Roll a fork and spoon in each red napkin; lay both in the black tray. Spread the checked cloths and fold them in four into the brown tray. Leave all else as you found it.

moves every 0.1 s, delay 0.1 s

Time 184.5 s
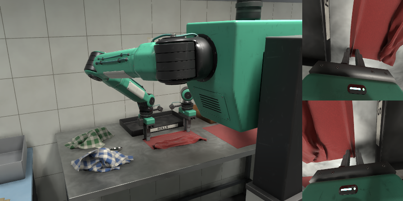C516 R548644590500600500457500590017e632550582 L491644563500600500543500410017e451536497

R501502498500500500497
L500502499500500500497
R500502499500500500497
L500502499500500500497
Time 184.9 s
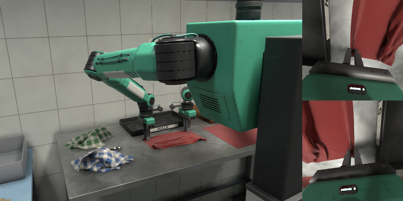C516 R548644590500600500457500590011e632550582 L491644563500600500543501410011e451536497

R501502499500500499497
L500502498500500500497
hold
hold
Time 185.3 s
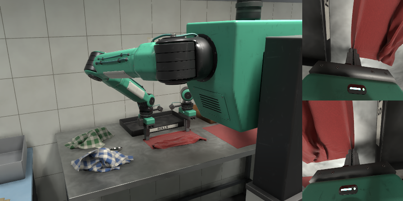C516 R548644590500600500456500590002e632550582 L491644563500600500543501410002e451536497

L500502499
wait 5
R501497497 L501498497500500500497
R503492495501500501500 L502493495501500501500
R503486493502500502500 L503486493502500501500
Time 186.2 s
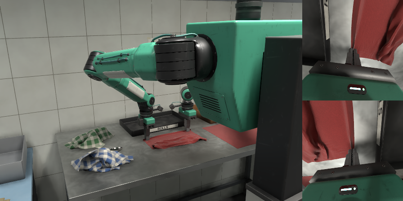C516 R549643589500600500456500590002e632550582 L491644562500600500543501410002e450536497

R505482491503501502500e508487503 L504482490503500501505
R506481489503500501500e509488502 L505480489503500501500
R506481488502500501500e509491501 L505482488502500501500
R507483488e509491501 L506483488501500501500
